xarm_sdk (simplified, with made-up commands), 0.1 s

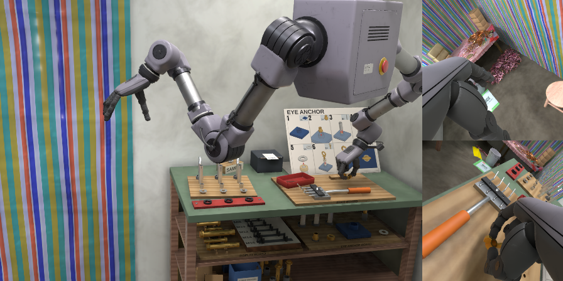R 188 -501 47, 0 -1 -100, 43 90 -1, 4, tips 14 33 109, 22 58 110, 5 45 62, -12 43 56, -28 40 51. L 507 353 383, 5 0 -100, -68 -73 -4, 96, tips 15 12 123, 26 -105 124, 5 -106 125, -16 -106 122, -40 -102 103. Base. Camera -596 1169 704, 65 -70 -28, -73 -69 3
right.set_servo_cartesian([188.1, -501.0, 47.4, -179.5, 0.0, 154.4])
right.set_gripper_position(31)
right.move_thumb(13.7, 33.0, 108.7)
right.move_index(21.8, 57.8, 110.0)
right.move_middle(5.0, 45.2, 62.4)
right.move_ring(-11.8, 43.0, 56.1)
right.move_little(-27.7, 39.8, 50.8)
left.set_servo_cartesian([506.7, 352.9, 382.6, -177.9, -2.1, -42.8])
left.set_gripper_position(850)
left.move_thumb(15.0, 12.0, 123.1)
left.move_index(25.9, -105.4, 124.4)
left.move_middle(5.0, -106.2, 125.3)
left.move_ring(-16.1, -106.3, 121.7)
left.move_little(-39.7, -102.0, 103.2)
base.move(0.0, 0.0, 0.0)

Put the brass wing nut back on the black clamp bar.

right.set_servo_cartesian([195.6, -472.9, 51.9, -179.6, 0.0, 164.0])
right.set_gripper_position(0)
right.move_thumb(18.1, 49.1, 100.3)
right.move_index(20.9, 42.3, 100.4)
right.move_middle(5.0, 44.8, 62.7)
right.move_ring(-11.6, 42.7, 56.0)
right.move_little(-27.5, 39.9, 50.7)
left.set_servo_cartesian([506.7, 353.2, 382.9, -177.9, -2.1, -42.8])
base.move(-0.1, -0.1, 0.0)
